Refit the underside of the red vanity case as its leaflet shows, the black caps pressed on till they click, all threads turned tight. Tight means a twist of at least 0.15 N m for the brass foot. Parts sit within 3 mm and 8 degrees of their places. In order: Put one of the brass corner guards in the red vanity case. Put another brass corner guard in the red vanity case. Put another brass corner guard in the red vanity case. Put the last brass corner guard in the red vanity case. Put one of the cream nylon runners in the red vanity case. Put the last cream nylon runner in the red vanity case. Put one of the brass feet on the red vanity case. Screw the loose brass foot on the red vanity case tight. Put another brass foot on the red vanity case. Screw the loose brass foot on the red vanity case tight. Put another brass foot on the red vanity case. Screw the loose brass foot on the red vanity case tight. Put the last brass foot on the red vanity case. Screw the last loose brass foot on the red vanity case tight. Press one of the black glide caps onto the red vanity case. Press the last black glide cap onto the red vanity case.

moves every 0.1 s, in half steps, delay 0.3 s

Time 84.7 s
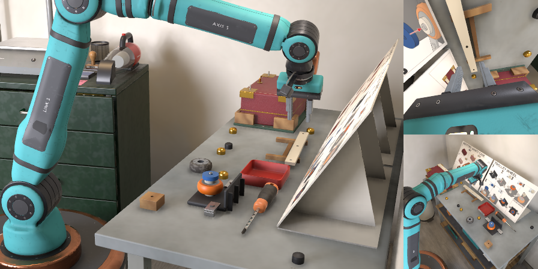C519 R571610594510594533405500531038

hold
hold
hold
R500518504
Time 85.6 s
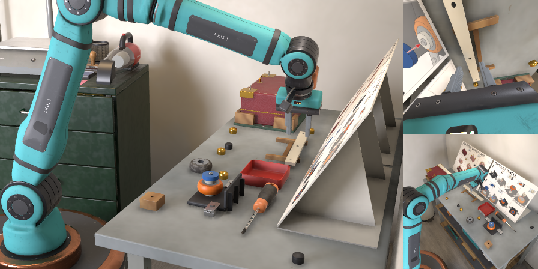C519 R571618594510594533405500531038

hold
hold
hold
R497498501498500499462
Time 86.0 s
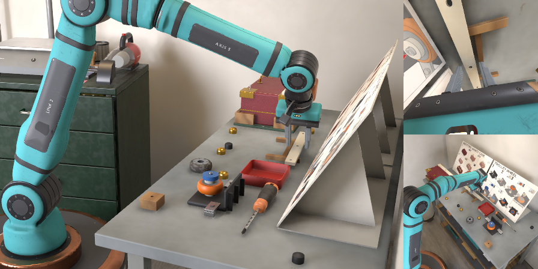C519 R571625594510594533405500531038

hold
hold
R497496501500500500500
hold
hold
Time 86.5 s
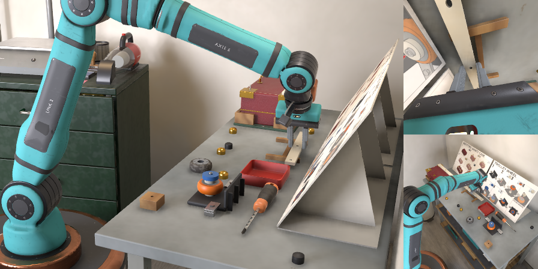C519 R571625594511594532405500531025

R498468499
R498436503
R496392514500502500500
R490366532
R484360561
R477368591500502500500
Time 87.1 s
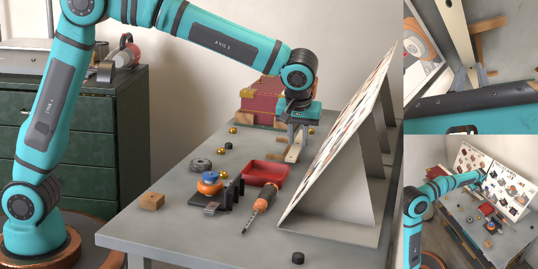C519 R571620594510594532405500531025

R473396622
R467422644500502500500
R464446656
R463460662501504498500
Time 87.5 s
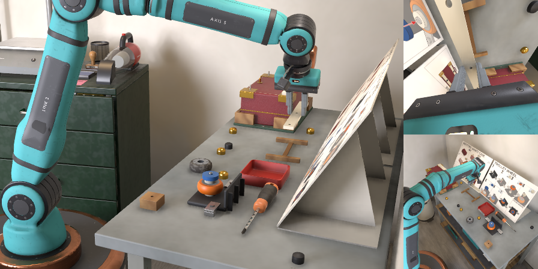C519 R569599604511594532405500532025

R463466665
R462470667503504499500
R461470668
R461470668
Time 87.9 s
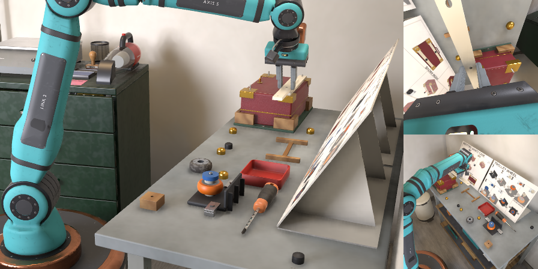C519 R563589632512594531406500534025

R462470667502502501500
R463478662
R466508648501502498500
R471540625501502498500
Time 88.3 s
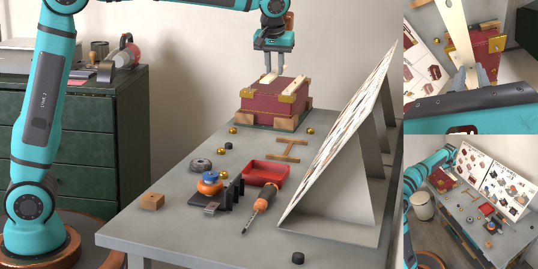C519 R557585659512594531406500535025

R479564581
R487568544
R493550515
hold
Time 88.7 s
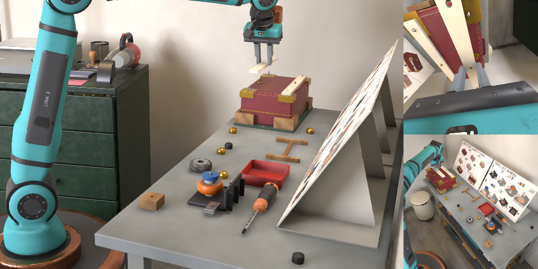C519 R553588679512594531407500536025

hold
hold
hold
hold
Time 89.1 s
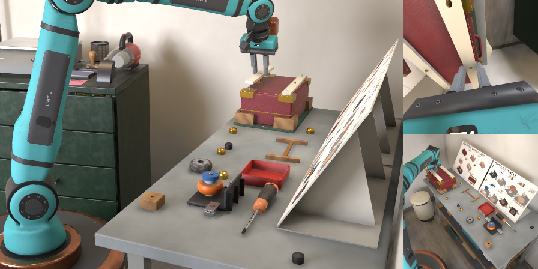C519 R552596682512594531407500536025

R498502499
R498504499
R498508499
R498508499
R498510499
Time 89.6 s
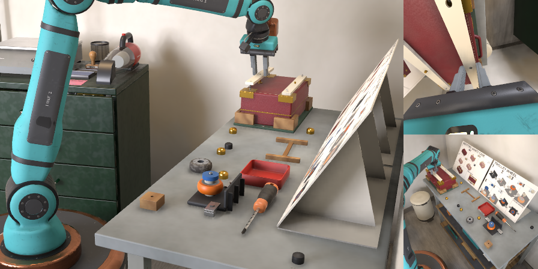C519 R552596682512594531407500536025

R497514501
R497496501
hold
hold
R497496501500500500500
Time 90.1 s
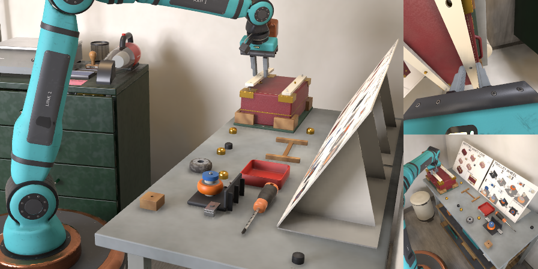C519 R552597682513594532407501536025

hold
hold
R497492498500498500500
R497488498
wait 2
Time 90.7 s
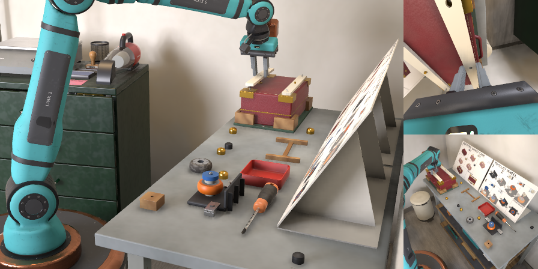C519 R552596682512594532407500536025

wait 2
R497498501
R497502501
R497506501
R498508499
R498510499
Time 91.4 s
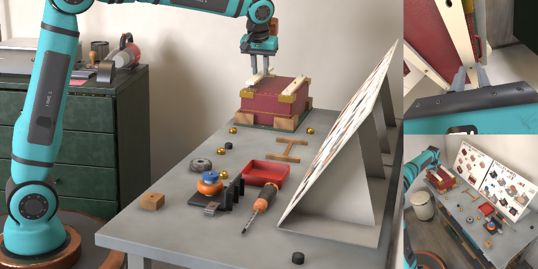C519 R552596682512594532406500535025

R498510499
R497496501
hold
hold
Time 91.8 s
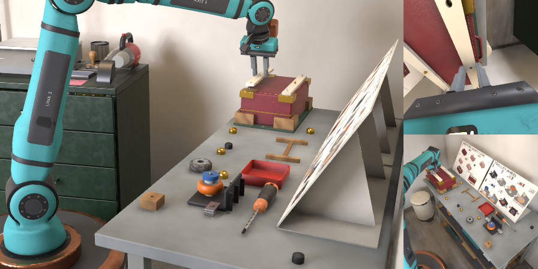C519 R552597682512594532406500535025

R497496501
hold
hold
hold
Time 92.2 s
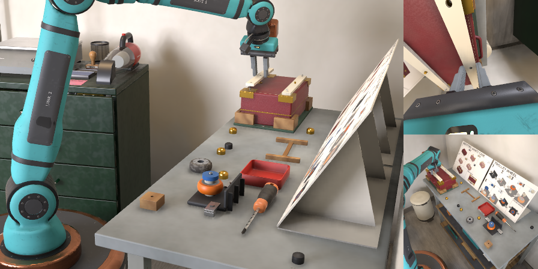C519 R552597682512594532406500535025

R497492501
R497488501502500501500
hold
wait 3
R497498498
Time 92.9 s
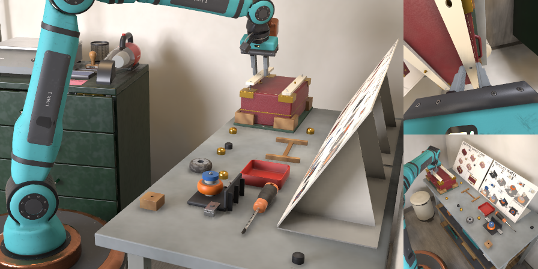C519 R552596682512594532406499535025

R497502498499500497500
R497506498
R498508499
R497510501
R497510501
